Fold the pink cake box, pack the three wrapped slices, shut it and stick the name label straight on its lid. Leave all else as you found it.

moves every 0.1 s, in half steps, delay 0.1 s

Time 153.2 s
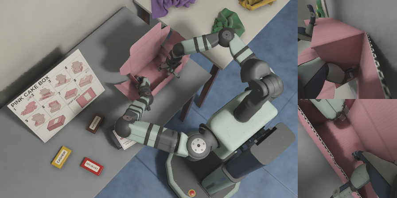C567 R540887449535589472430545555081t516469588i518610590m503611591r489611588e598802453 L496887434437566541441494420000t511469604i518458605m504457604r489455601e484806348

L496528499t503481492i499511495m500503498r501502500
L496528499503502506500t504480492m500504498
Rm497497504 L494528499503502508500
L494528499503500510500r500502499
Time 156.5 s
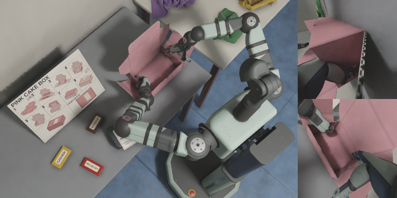C567 R551851461518598488414522547081t513469589i518610590m503610591r489611587e632780460 L496886435435563544441495420000t512469604i521460605m504457604r490456601e484807347

R534466558520482532500 L494524499503500508500
R511488523
R496502502500498500500 L492526499
hold
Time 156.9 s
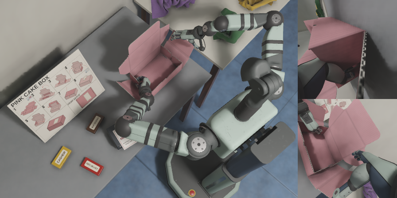C567 R556845472499600501407499538081t513469589i518610590m503610591r489611587e645782461 L496886435435562544441495420000t513469604i521460605m504457604r490456601e484807347

hold
L494526499
hold
hold
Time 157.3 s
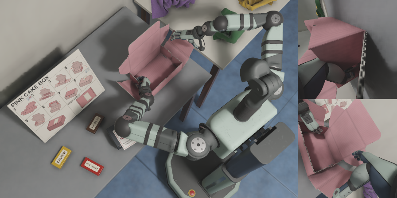C567 R556845472500600500407500538081t513469589i518610590m503610591r489611587e645782461 L496886435435563544441495420000t512469604i521460605m504457604r490456601e484807348

R498504502
R498504502
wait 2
Rt500501500i500499501
Rt500504504i500495505m500497503r500499501
Rt500510509i500490509m500492507r500494506
Rt502516512i500484512m500484512r500490509
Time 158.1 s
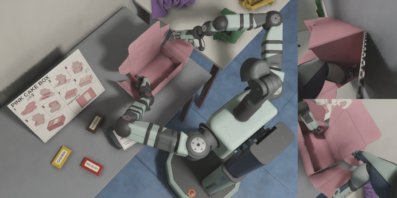C567 R556846472500600500407500538081t513471591i518608592m503609592r489611588e645783461 L496886435435562544441495420000t512469604i521460605m504457604r490456601e484807348

Rt501517510i500484510m500483512r500482513
Ri500488506r500485509
Rt499507503m500492504r500489506
Rt500503501r500495502
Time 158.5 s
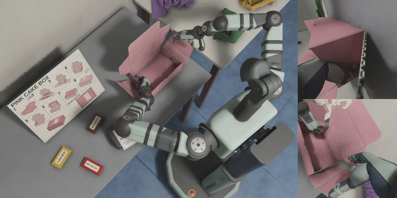C567 R556846472500600500407500538081t514488602i518591604m503592605r489594601e645783461 L496886435435562544441495420000t512469604i521460605m504457604r490456601e484807348

hold
R516506516501498506500t499505501i500492501m500496500r500495500e529520502
R548514546506494515500t499508501i500489501m500493500r500492500e581546500
R571524570507494521500t499509501i500487501m500490500r500490500
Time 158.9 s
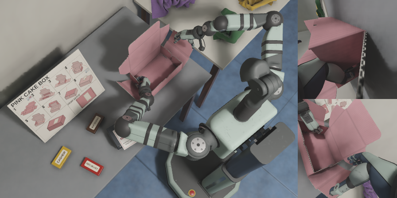C567 R559846474497600501407497537081t513492604i518585605m503588605r490588602e653787462 L496886435435563544441495420000t512469604i521460605m504457604r490456601e484807348

R572532574507494521500t500507500i500494500m500489500r500489500
R550544564506496515500t500506500i500495500m500495500r500494500
R522556550503498508500t500506500m500495500r500494500
R502564532t500505501i500496501m500499500
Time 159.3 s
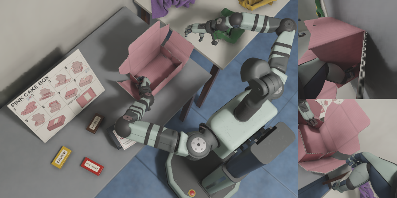C567 R571854489484599505407483533063t513501604i517575605m503577605r490577602e666797460 L496886435435562544441495420000t513469604i521460605m504457604r490456601e484807347

R493566511t500513501i500493501m500496500
R492552499t500501500i501500500m500498500
Ri500502500
R496506500
